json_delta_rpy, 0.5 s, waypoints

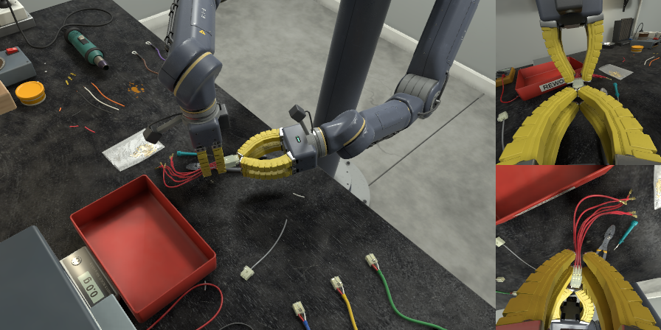R 783 -155 86, -7 11 -99, -81 -58 0, 11. L 751 -108 80, 56 -81 -18, -82 -57 0, 0. Camera 1269 90 720, -62 -21 -76, -37 93 4

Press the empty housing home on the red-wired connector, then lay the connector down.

{"right": {"position": {"x": -2.1, "y": 6.8, "z": -0.1}, "rotation": {"roll": 0.5, "pitch": 0.3, "yaw": 0.3}, "grip": 0.00}, "left": {"position": {"x": 20.1, "y": -28.5, "z": -6.0}, "rotation": {"roll": 0.2, "pitch": 0.0, "yaw": 0.0}}}
